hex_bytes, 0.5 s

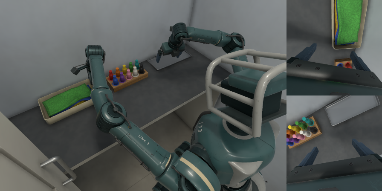R 126 595 807, -14 92 35, 94 1 35, 110. L -261 625 630, -27 96 7, -35 -16 92, 110. Base. Camera 781, -1 75 67, 100 2 0

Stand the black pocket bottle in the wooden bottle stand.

8008008008008008000008008008008008008000007827C87EE
